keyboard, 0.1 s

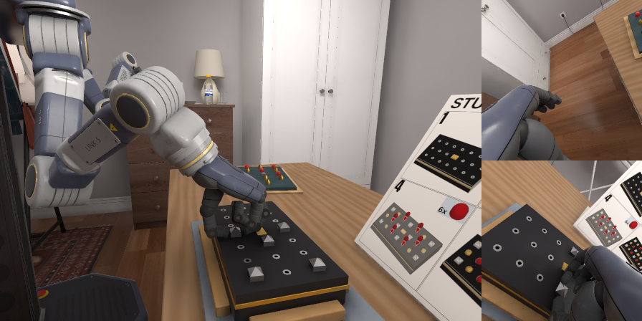R -6 201 376, 0 100 0, 96 0 27, 11, tips 17 28 107, 18 63 108, 7 45 63, -10 43 56, -22 42 51. L -335 54 1105, 1 100 -1, -85 0 -52, 96, tips 15 12 123, 21 -106 124, 4 -106 125, -13 -107 122, -28 -104 102. Base. Camera 248, 0 21 98, 100 0 0

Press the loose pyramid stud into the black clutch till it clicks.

R> thumb 1 1 0 middle 0 -1 4 ring 0 0 3 little 0 -1 2
